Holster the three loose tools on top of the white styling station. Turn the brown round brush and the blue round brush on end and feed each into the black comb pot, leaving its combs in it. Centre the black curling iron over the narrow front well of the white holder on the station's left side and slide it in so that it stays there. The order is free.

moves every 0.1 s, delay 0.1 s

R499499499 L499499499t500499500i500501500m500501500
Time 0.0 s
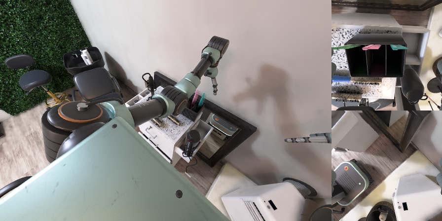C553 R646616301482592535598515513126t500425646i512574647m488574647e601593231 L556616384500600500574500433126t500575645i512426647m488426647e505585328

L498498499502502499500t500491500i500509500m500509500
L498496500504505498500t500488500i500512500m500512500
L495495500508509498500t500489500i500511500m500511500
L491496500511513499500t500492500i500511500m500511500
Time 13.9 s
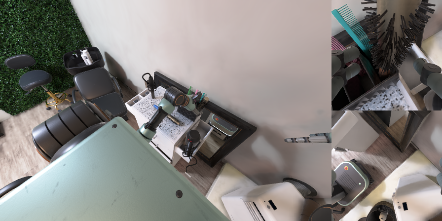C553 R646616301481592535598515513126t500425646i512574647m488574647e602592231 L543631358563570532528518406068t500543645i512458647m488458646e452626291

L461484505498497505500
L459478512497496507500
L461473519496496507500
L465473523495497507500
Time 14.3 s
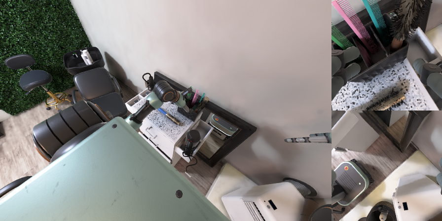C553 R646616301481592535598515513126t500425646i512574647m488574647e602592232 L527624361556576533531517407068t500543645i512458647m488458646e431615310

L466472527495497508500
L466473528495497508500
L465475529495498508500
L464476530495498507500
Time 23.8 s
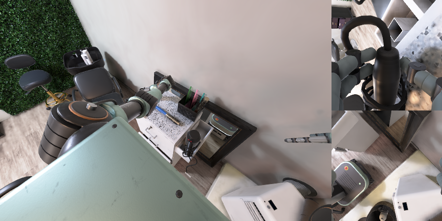C553 R646616301482592535598515513126t500425646i512574647m488574647e602593231 L459662411424564509564577496030t500524646i512480647m488476647e474597336

Lt500485495i500510496m500514496
Lt500475490i500516493m500520493
Lt500473488i500519492m500522492
hold
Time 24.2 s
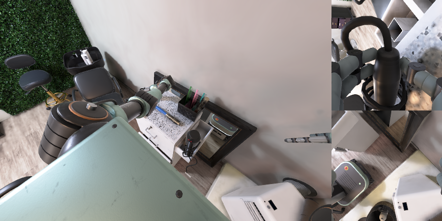C553 R646616301482592535598515513126t500425646i512574647m488574647e602593231 L459662411424564509564577496026t500523645i512481646m488478647e474597335

Lt500474489
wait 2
L501495501503500499500
L502491504505501497500
L504487507509502495500
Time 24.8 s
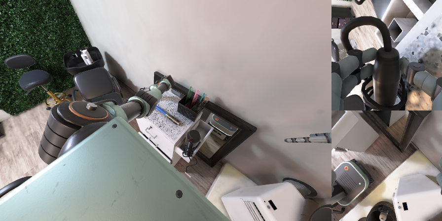C553 R646616301482592535598515513126t500425646i512574647m488574647e602593231 L459661412424565511565576498026t500522645i512481646m488478647e473599334

L505482510512502494500
L507478511514503493500
L509475511515504491500
L509473511515505490500
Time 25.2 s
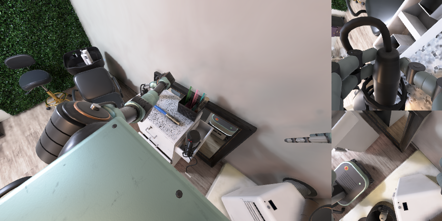C553 R646616301482592535598515513126t500425646i512574647m488574647e602593231 L462654417432569526572569508026t500522645i512482646m488478647e465606330

L509473512515507490500
L509475511515508490500
L508477511514508490500
L507478512514508490500
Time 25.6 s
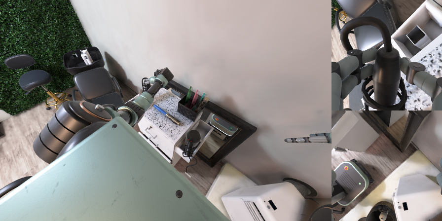C553 R646616301482592535598515513126t500425646i512574647m488574647e602592231 L467643423447570548583554514026t500522645i512482646m488478647e454609327

L507479513514508490500
L507479512514509490500
L507480512513509489500
L507482511512510489500
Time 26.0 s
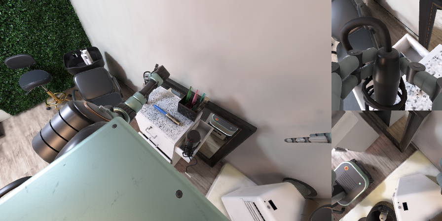C553 R646616301482592535598515513126t500425646i512574647m488574647e602592231 L471635429465564568592538512026t500522645i512482646m488478647e444609325

L506484510511510489500
L505486510510511488500
L505486511509512488500
L503487510508513489500
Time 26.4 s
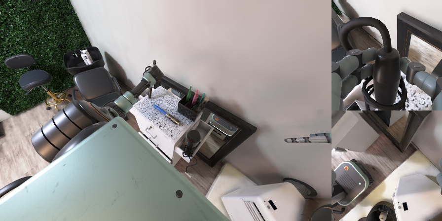C553 R646616301482592535598515513126t500425646i512574647m488574647e602592231 L474629435487557581598520502026t500522645i512482646m488478647e431605325

L502488509508514489500
L500490508507515489500
L498491507506516490500
L496491505505515491500
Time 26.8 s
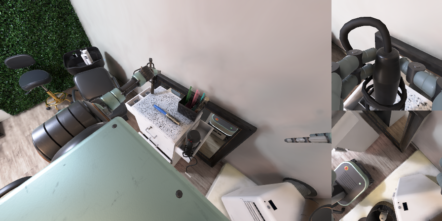C553 R646616301482592535598515513126t500425646i512574647m488574647e602592231 L475624440514547587598504482026t500522645i512482646m488478647e418596325

L495492503505515491500
L493493500505514492500
L491494497506513494500
L489494495507512495500
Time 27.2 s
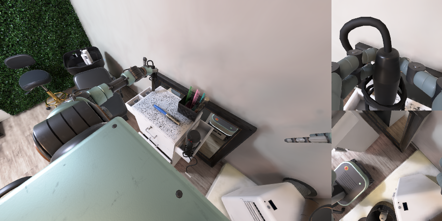C553 R646616301482592535598515513126t500425646i512574647m488574647e602592231 L474622442538537585592494461026t500522645i512482646m488478647e409587325

L486495492508511495500
L484495491509509496500
L482495489509506496500
L482496486508503496500
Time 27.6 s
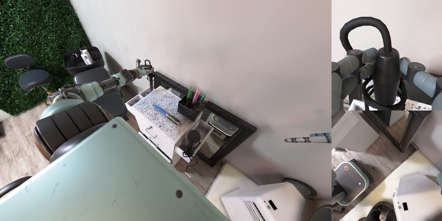C553 R646616301482592535598515513126t500425646i512574647m488574647e602592231 L468621440553524581585494447026t500522645i512482646m488478647e403580324

L480498484508500497500
L481499484508499497500
L480501484507497497500
L480502483506494498500
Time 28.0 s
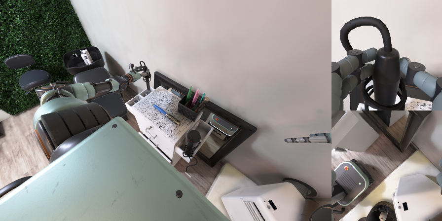C553 R646616301482592535598515513126t500425646i512574647m488574647e602592231 L459621435554512583584497446026t500522645i512482646m488478647e398574322

L480503483505492498500
L480503484504491499500
L481503484504490499500
L482503483503490499500
